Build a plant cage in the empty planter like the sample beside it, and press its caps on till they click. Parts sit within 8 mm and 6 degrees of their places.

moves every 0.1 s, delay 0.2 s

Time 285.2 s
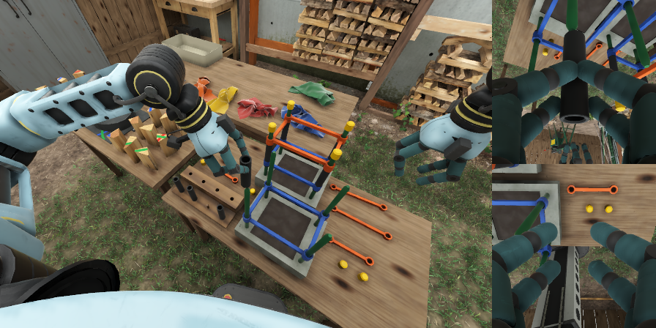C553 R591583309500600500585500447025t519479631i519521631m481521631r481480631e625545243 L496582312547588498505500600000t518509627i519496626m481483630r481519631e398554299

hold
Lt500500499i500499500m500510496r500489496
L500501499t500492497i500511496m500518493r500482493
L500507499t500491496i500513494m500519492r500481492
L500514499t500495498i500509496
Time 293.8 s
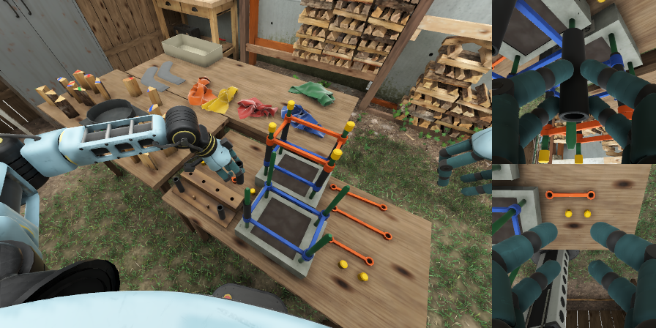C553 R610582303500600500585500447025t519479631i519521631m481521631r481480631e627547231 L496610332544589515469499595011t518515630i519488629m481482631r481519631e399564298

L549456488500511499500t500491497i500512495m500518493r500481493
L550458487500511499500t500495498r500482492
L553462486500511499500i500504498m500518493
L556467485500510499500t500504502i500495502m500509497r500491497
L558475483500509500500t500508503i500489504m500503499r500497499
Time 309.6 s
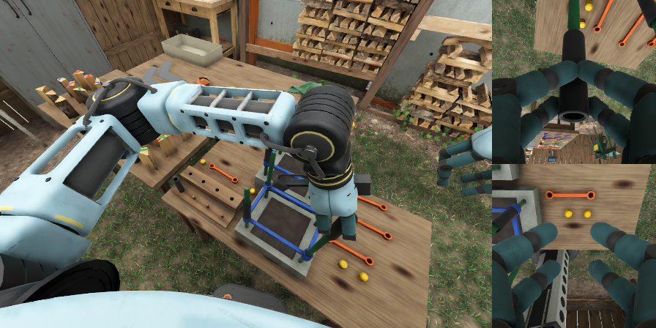C553 R610582303500600500585500447025t519479631i519521631m481521631r481480631e627547231 L544586283541590487530500595000t519509627i519496625m481483630r481517630e450551315

L498541499
L498551499t500501500i500499500m500510497r500490497
L498556499t500492497i500510495m500517493r500483493
L498558499i500513494m500518492r500482492e498525496
L498558499i500509496m500517493e499524495
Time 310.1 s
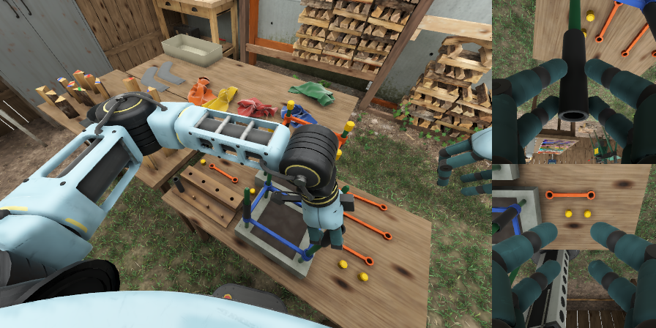C553 R610582303500600500585500447025t519479631i519521631m481521631r481480631e627547231 L544606283541590486530501595006t519513629i519490628m481482631r481517631e449560315

L498553499i500504498m500517493r500483493
L498544499t500504501i500494502m500508497r500492497
L498533499t500508502i500489504m500502499r500498499
L498523499t500507502
L499514499t500500501i500499500m500509497r500491497
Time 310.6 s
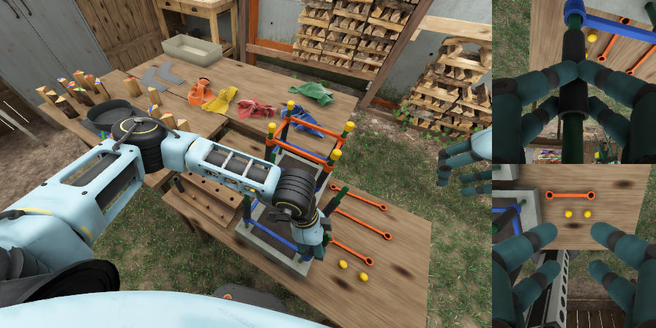C553 R610583303500600500585500447025t519479631i519521631m481521631r481480631e627547231 L544627283541590486530501595001t519511628i519494626m481482630r481517630e449570313

L499507499t500492498i500510496m500517494r500483494
Lt500491497i500512495m500518493r500482493
Lr500483493
Lt500498499i500504498
Lt500504501i500495502m500508497r500492497
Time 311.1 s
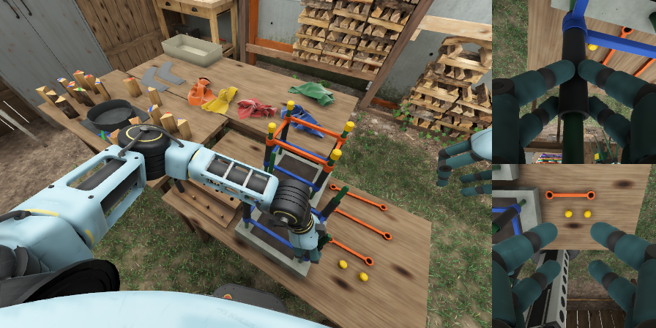C553 R610583303500600500585500447025t519479631i519521631m481521631r481480631e627547231 L544632283541590487530501595000t519509627i519495626m481483630r481516630e449572312

Lt500506502i500493503m500506498r500494498
L499498499t500510502i500487504m500500499r500501499
L499492499t500514503i500482504m500492501r500508501
L498482499t500513502i500483503m500490501r500510501
L498467500t500509501m500491501r500510501
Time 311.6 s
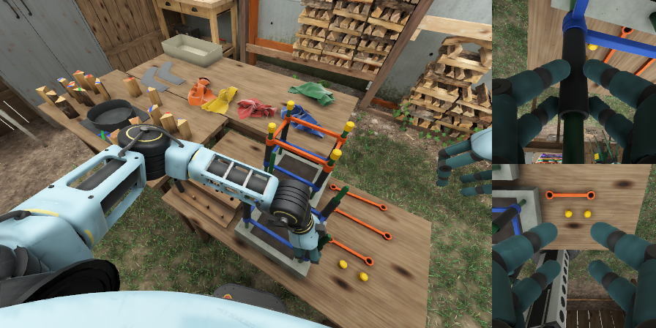C553 R610583303500600500585500447025t519479631i519521631m481521631r481480631e627547231 L544631282541590486530501595019t519519630i519484629m481480630r481519630e449572312

L499452500r500506500
L499442499i500497500m500498500e502470507
L499436499e503469506
L491441504500498500500e494472505
L476452513500493500500e475479504
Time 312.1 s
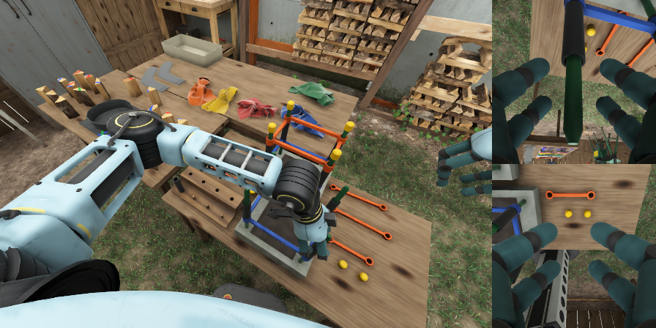C553 R610582303500600500585500447025t519479631i519521631m481521631r481480631e627547231 L544611283541590487530500595039t519528631i519472631m481472631r481528631e449562315

L461466524500488500500e457483502
L450479531500485500500
L444486535500484500500
L443490535500483500500
L443493535500482500500
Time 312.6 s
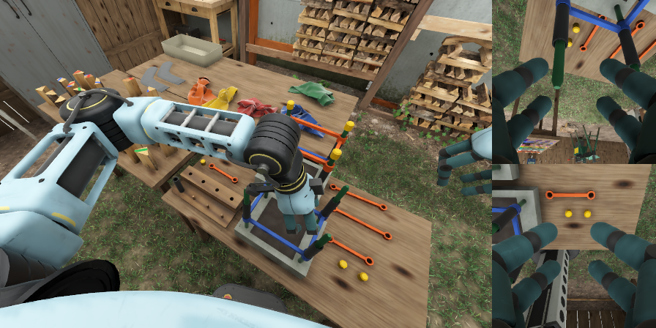C553 R610582303500600500585500447025t519479631i519521631m481521631r481480631e627547231 L526595295543590495511500599040t519528631i519472631m481472631r481528631e431554314

L443498535500482500500
L442504534500482500500
L442510534500482500500
L442516532500482500500
L443522531500482500500
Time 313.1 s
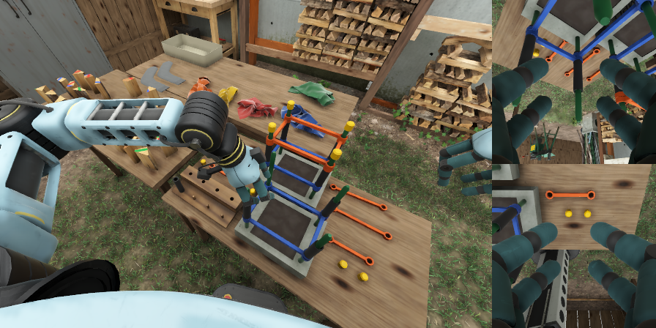C553 R610582303500600500585500447025t519479631i519521631m481521631r481480631e627547231 L504595309544589506487500599040t519528631i519472631m481472631r481529631e404555303

L445527529501482500500
L446530528501482500500
L447532527501483501500
L448532526500483501500
L449534526500483500500
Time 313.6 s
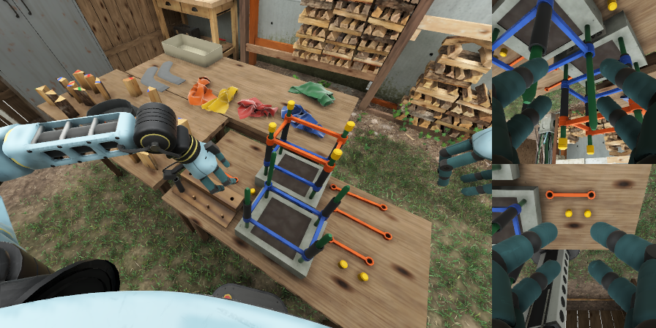C553 R610582303500600500585500447025t519479631i519521631m481521631r481480631e628547231 L478608324541589519459500591040t519528631i519472631m481472631r481529631e386556284

L449535526501483500500
L451537526501484500500
L452539525501484500500
L454541524501484500500
L456543523501484500500
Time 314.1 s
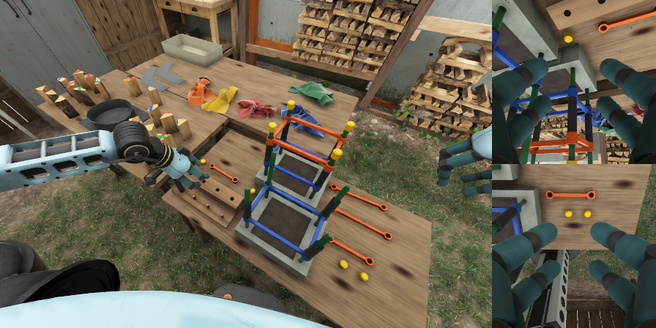C553 R610582303500600500585500447025t519479631i519521631m481521631r481480631e628547231 L459623334537589528440500580040t519528631i519472631m481472631r481529631e380555273

L458545523501484500500
L459546522500484500500
L459547522500484500500
L459547522501485500500e507510513
L461546522501485500500
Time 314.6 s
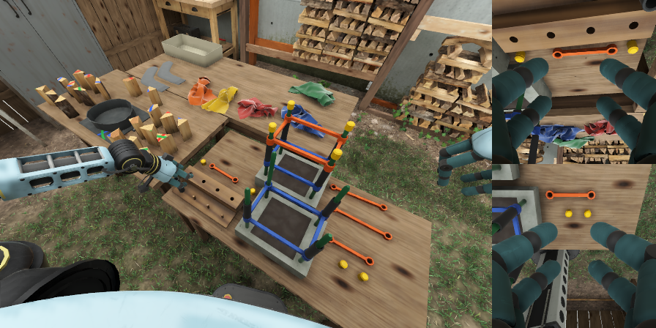C553 R610582303500600500585500447025t519479631i519521631m481521631r481480631e628547231 L440643345530589536423501563040t519528631i519472631m481472631r481529631e381558273

L463542521501486500500
L469536518501488500500
L477527513501491501500
L486516508500494501500
L494507504
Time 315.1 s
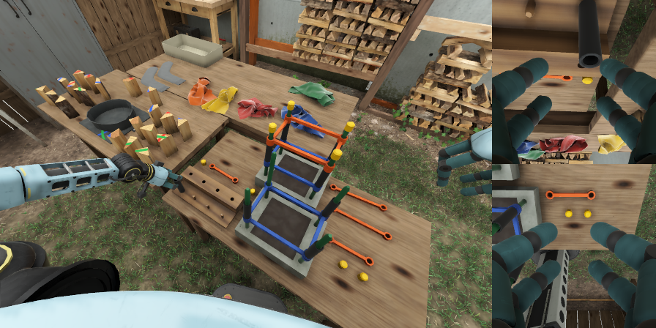C553 R610582303500600500585500447025t519479631i519521631m481521631r481480631e628547231 L424661354523588541412501548040t519528631i519472631m481472631r481529631e384564278

L499502501500498500500
hold
hold
hold
L501507500
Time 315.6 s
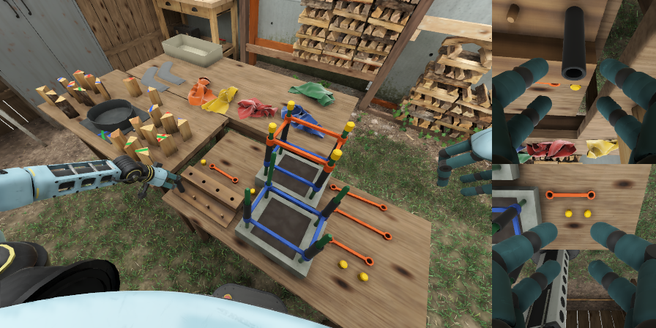C553 R610582303500600500585500447025t519479631i519521631m481521631r481480631e628547231 L423663355521588542410500545040t519528631i519472631m481472631r481529631e385565279

L501516500
L501524499
L501526499t500494500i500506500m500506500r500494500
L500523499t500488500i500512500m500512500r500488500
L500518499t500488500i500512500m500512500
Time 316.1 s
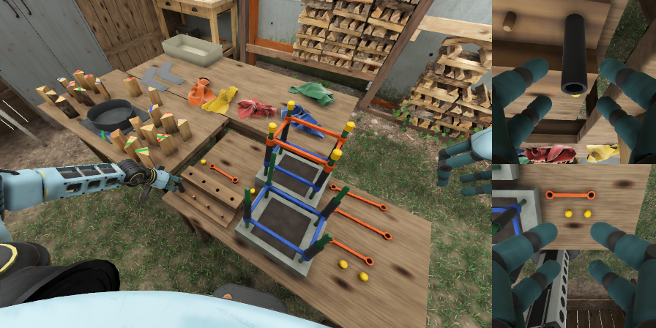C553 R610582303500600500585500447025t519479631i519521631m481521631r481480631e628547231 L423671355521588542410500545034t519525631i519475631m481475631r481526631e387569282

L500511499t500498499i500503499m500503499r500497499
Lt500496498i500508497m500509497r500492497
Lt500492497i500514495m500515494r500485495
Lt500489496i500517493m500519492r500481493
Li500512495m500518493
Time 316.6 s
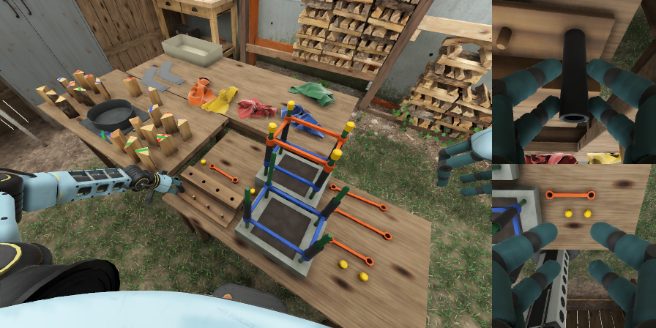C553 R610582303500600500585500447025t519479631i519521631m481521631r481480631e628547231 L423675355521588542410500544006t519512629i519490628m481482630r481519630e389572283

L500498499
L500488499t500501501i500499501m500514495r500486495
L500475499t500507503i500490504m500504499r500496499
L500461499t500508503i500489504m500503499r500497499
L502451498t500502501i500497501m500510497r500490497
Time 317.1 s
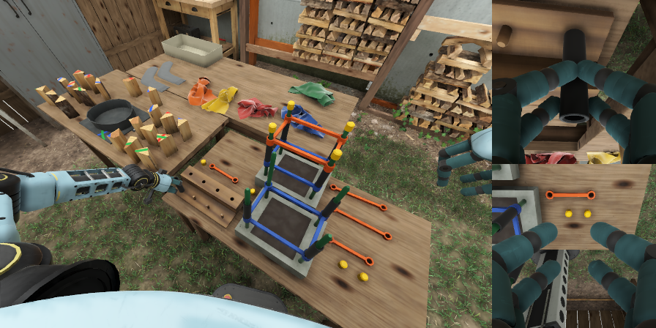C553 R610582303500600500585500447025t519479631i519521631m481521631r481480631e628547231 L423670355521588542410500544005t519512629i519491628m481482631r481519630e388570282

L515449496500503500500t500493497i500509496m500517493r500483493
L530452495500506500500i500512495m500519493r500481493
L544455493500509500500i500509496r500482493
L551456493500510500500i500504498m500518493
L553456491500511499500t500504501i500495502m500509497r500491497
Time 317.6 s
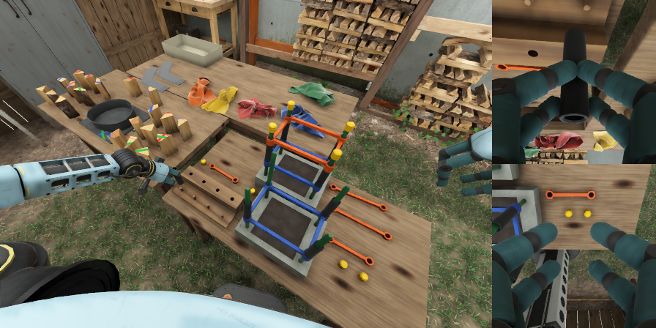C553 R610582303500600500585500447025t519479631i519521631m481521631r481480631e628547231 L434650353523588541414500551000t519509627i519496626m481483630r481519630e383562277

L554456491500511499500t500508503i500489504m500503499r500497499e504494510
L554456491500511499500e507493515
L553456491500511500500t500500501i500499500m500510496r500490497e510497518
L553457491500511500500t500492497i500510496m500517493r500482494e512498520
L553457491500511500500t500491496i500512495m500518493r500481493
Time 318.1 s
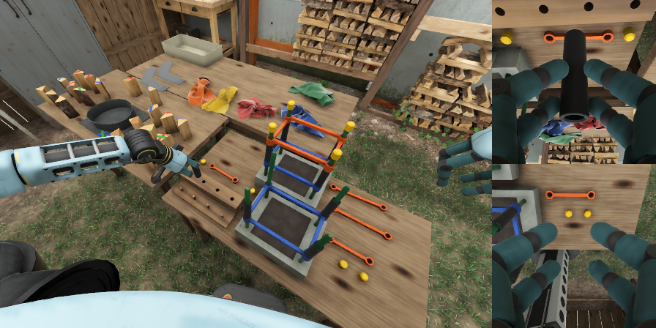C553 R610582303500600500585500447025t519479631i519521631m481521631r481480631e628547231 L455632350529588537422500562012t519515630i519487629m481482630r481519630e385559281

L553457491500510499500m500518493
L553457491500510499500t500498499i500504498
L553457491500510499500t500504502i500495502m500509497r500491497
L553456491500511500500t500508503i500489504m500503499r500497499
L553456491500511500500
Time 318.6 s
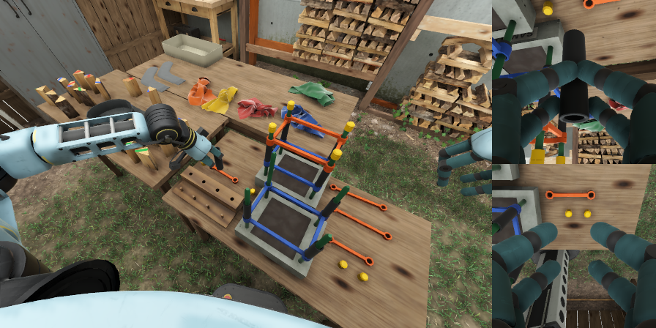C553 R610582303500600500585500447025t519479631i519521631m481521631r481480631e628547231 L478613347535588532432500574000t519509627i519495626m481482630r481518630e392558292

L553456491500511500500t500501500i500499500m500510497r500490497e536487532
L553457491500510499500t500493498i500510496m500518494r500483494
L552457491500510499500t500491497i500513495m500519493r500481493
L550458491500510499500i500509496m500518493r500482493
L546462491500509500500t500498499i500504498
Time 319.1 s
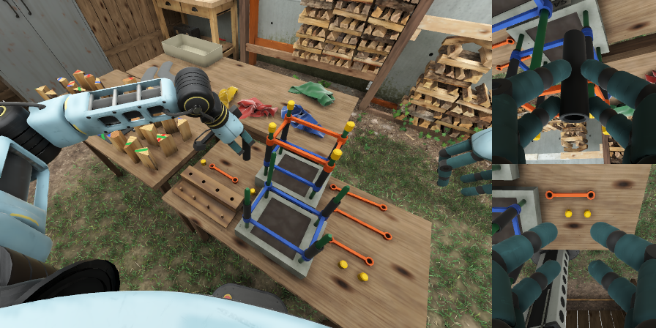C553 R610582303500600500585500447025t519479631i519521631m481521631r481480631e627547231 L502594343539588526445500584000t519509628i519495626m481483630r481519630e408553306

L536470493500508500500t500504501i500495502m500509497r500491497
L526480495t500508502i500489504m500503499r500497499
L513489497501503499500t500507502
Lt500500501i500499501m500510497r500490497
Lt500493498i500510496m500517494r500482494
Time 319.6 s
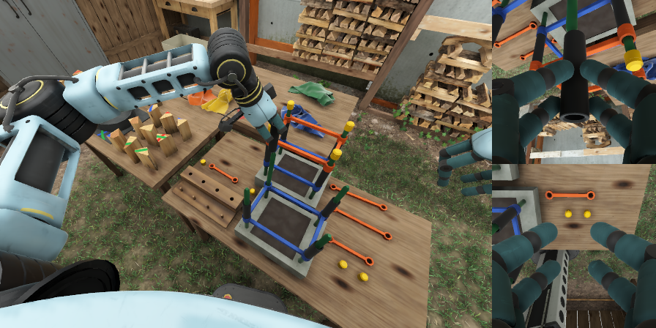C553 R610582303500600500585500447025t519479631i519521631m481521631r481480631e627547231 L517582341541589521454500589011t519515629i519488629m481482631r481520630e421549312

L498499499500500499500t500491497i500512495m500518493r500481493
L499500499t500494497
Lt500498499i500504498
L499501499t500502500i500498500m500513495r500487495
L499507499500500501500t500508503i500489504m500503499r500497499
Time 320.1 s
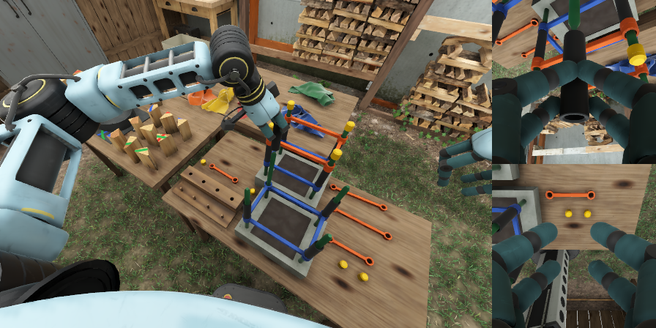C553 R610582303500600500585500447025t519479631i519521631m481521631r481480631e627547231 L518582341542588521454500589000t519509627i519496626m481483630r481519630e421549312

L499514498
L499519498499500501500t500501501i500498501m500510497r500490497
L499523498t500493497i500510496m500517493r500482493
L499531499t500491497i500512495m500519493r500481493
L499541499t500494497r500482493
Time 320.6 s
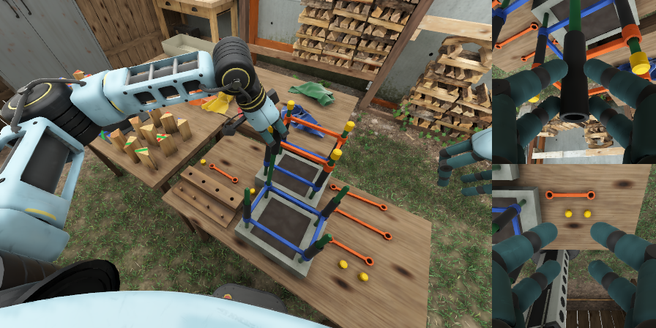C553 R610582303500600500585500447025t519479631i519521631m481521631r481480631e627547231 L518588340541589521454500589006t519512629i519490628m481482631r481519630e421551312

L499552499t500498499i500504498m500518493
L498560499t500504501i500495502m500509497r500491497e498523497
L498565499t500508503i500489504m500503499r500497499e501524497
L498564499m500503499
L498558499t500500501i500499500m500510496r500490497
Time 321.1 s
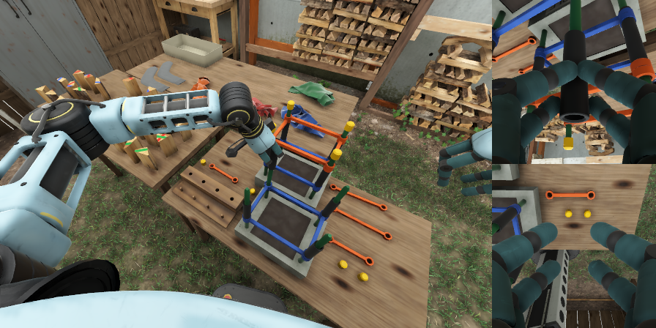C553 R610582303500600500585500447025t519479631i519521631m481521631r481480631e627547231 L518611341541589520454500589004t519512628i519492627m481482631r481519630e421560311

L499548499t500493497i500510496m500517493r500482494
L499535499t500491497i500512495m500519493r500481493
L499523499t500494497m500518493
L498512499t500498499i500504498
Lt500504501i500495502m500509497r500491497
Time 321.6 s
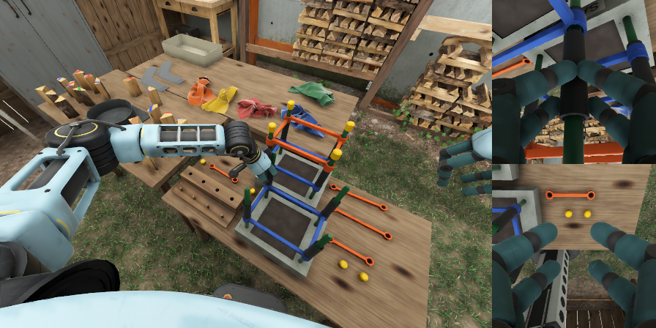C553 R610582303500600500585500447025t519479631i519521631m481521631r481480631e627547231 L518631341541589520454500589000t519508627i519495626m481483630r481518630e422569310

Lt500508503i500489504m500503499r500497499
hold
Lt500501500i500499500m500510497r500490497
L499500499t500493497i500510496m500517494r500483494
L499500499t500491497i500513495m500519493r500482493
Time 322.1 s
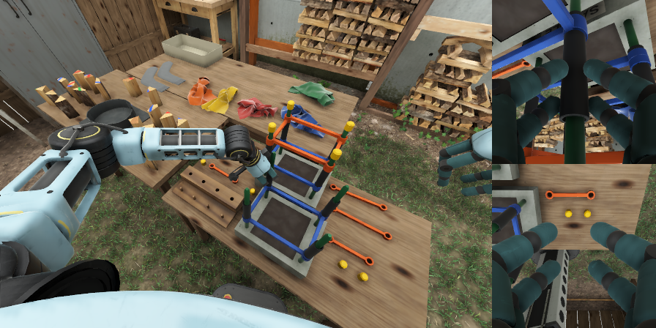C553 R610582303500600500585500447025t519479631i519521631m481521631r481480631e627547231 L518632341541589521454500589012t519515630i519487629m481482630r481519630e422569310

Lt500494498i500509496m500518493r500482493
Li500504498
R498501499 Lt500499499m500517493
R498509498500503500500 Lt500503501i500497501m500511496r500488496
R497519498500508500500 L499497500t500512503i500485504m500499499r500500499
R496534497500513500500 L499487499t500518504i500478506m500490501r500508501
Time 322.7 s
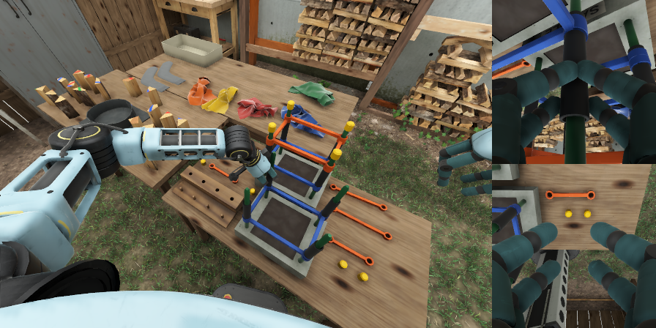C553 R610583303500600500585500447025t519479631i519521631m481521631r481480631e627547231 L518632341541589521454500589000t519509627i519496626m481483630r481519630e422570310

R495545496500518500500 L499475499i500480505m500489501r500510501
R495553495500520500500 L499458499t500509501i500487502m500490501r500509501
R495555494501522500500 L499446499m500496500r500504500e498475505
R494556494501522500500 L499437499
R494555495501522500500 L496435499
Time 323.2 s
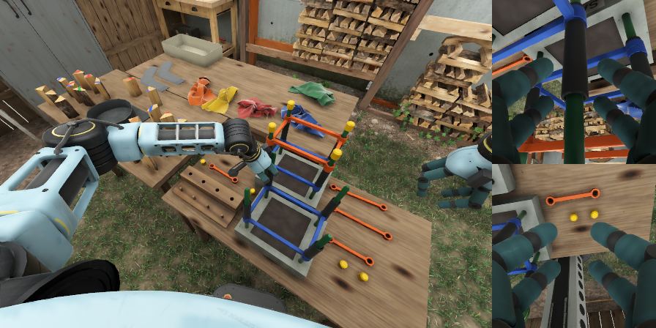C553 R608603302500600500568500427025t519479631i519521631m481521631r481480631e628550227 L518620341541589521454500589039t519528631i519473631m481471631r481528631e421564310

R494554495500522500500 L482443499499500503500
R494553495500522499500e500507506 L464455499497500506500
R494551495500522499500e499507508 L449467498495500509500
R494549495501523499500e499507508 L439476497494501511500
R494548495501523500500 L435481497493501512500
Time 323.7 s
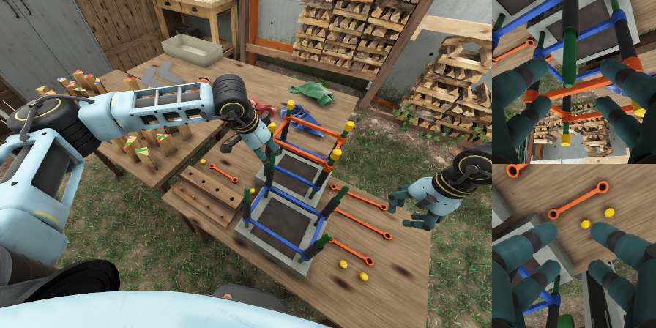C553 R606625300500600499543499410025t519479631i519521631m481521631r481480631e627554229 L510599341537591520454500589040t519528631i519472631m481472631r481528631e414554309

R494547495501522500500 L434483497493500512500
R495547495501522500500 L434484498493500512500
R495546495501522500500 L434484498494500513500
R495545495501522500500 L434484498494500513500
R495544495501522500500 L434484497494500513500
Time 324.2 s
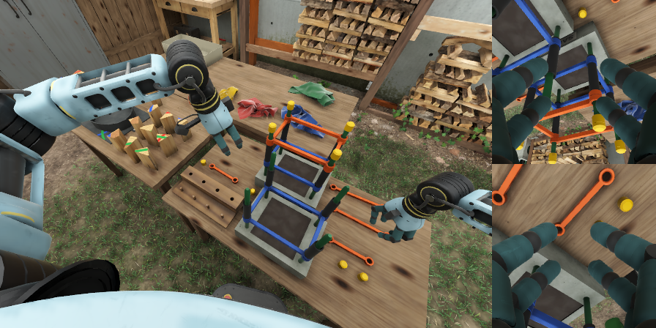C553 R604649298500600500506500400025t519479631i519521631m481521631r481480631e627559233 L480590340520598510454500589040t519528631i519472631m481472631r481528631e401549301

R494544495500522500500 L437485497493500512500
R494544495500522500500 L442486497494500511500
R495544495500523499500 L454489498495500509500
R496543495501522499500e491518516 L467492498497500507500
R496540495501521500500 L481496499498500504500
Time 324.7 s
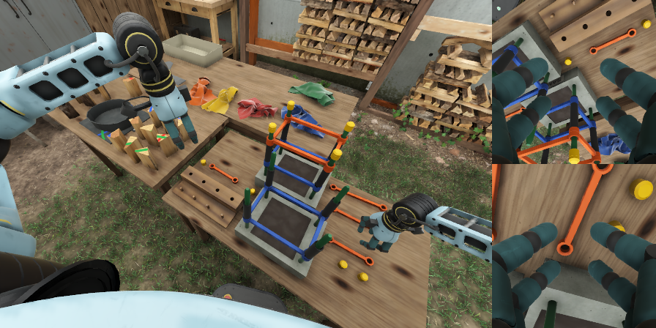C553 R602669297500600499472499404025t519479631i519521631m481521631r481480631e624567239 L454584339504600502454500589040t519528631i519472631m481472631r481528631e392547293

R496536496501519500500
R497528496501515500500
R498520497501510500500
R499510498500506500500
R499504499
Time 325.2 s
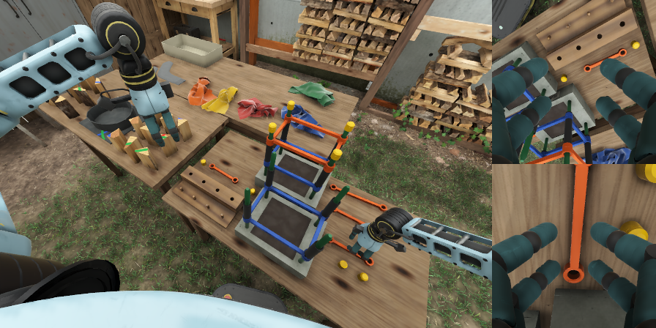C553 R601683295500600500449500414025t519479631i519521631m481521631r481480631e620574244 L449583339500600500454500589040t519528631i519472631m481472631r481528631e391547291

hold
hold
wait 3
L501499498
hold
hold
